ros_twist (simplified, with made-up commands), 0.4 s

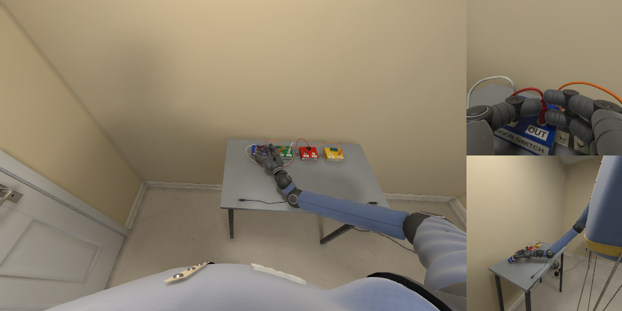R 836 -140 64, 94 32 -14, 32 -95 3, 2, tips 0 -15 158, 15 7 160, -15 12 160. Base. Camera 130 -2 905, 60 4 -80, 6 -100 0

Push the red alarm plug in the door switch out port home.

twist: {linear: {x: -0.001, y: -0.002, z: -0.030}, angular: {x: 0.00, y: 0.00, z: 0.00}}
gripper: {position: 0.000}
thumb: {thumb_x: 0.000, thumb_y: 0.000, thumb_z: 0.000}
index: {index_x: 0.000, index_y: 0.000, index_z: 0.000}
middle: {middle_x: 0.000, middle_y: 0.000, middle_z: 0.000}
cmd_vel: {linear: {x: 0.000, y: 0.000}, angular: {z: 0.000}}
